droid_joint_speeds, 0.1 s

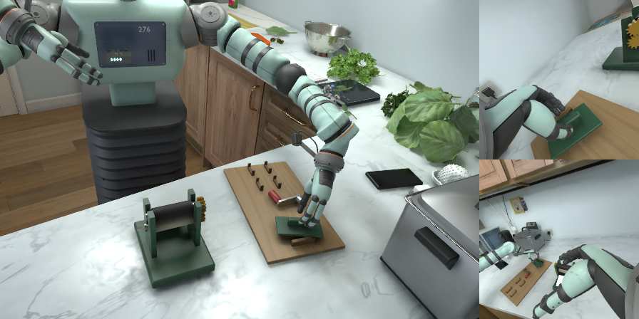R joints 54 53 -5 122 -121 94 -131, 427 -112 337, -17 80 -58, 98 16 -7, 81, tips 13 -10 103, 18 89 104, 3 90 105. L joints 59 49 -38 56 107 -65 8, 655 285 64, -4 -31 -95, -94 32 -7, 26, tips 13 -20 105, 18 -58 106, 4 -59 105. Torso joints 288. Base. Camera 1148 -101 621, -75 33 -58, 34 94 10

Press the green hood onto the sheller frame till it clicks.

[0.00, 0.00, 0.00, 0.00, 0.00, 0.00, 0.00, 0.00, 0.000, 0.000, 0.000, 0.000, 0.000, 0.000, 0.000, 0.000, 0.000, -0.02, -0.09, 0.01, -0.14, -0.02, 0.05, -0.14, 0.76, 0.010, -0.083, -0.020, 0.000, 0.065, -0.020, 0.000, 0.025, -0.010, 0.000, 0.000, 0.000, 0.00]
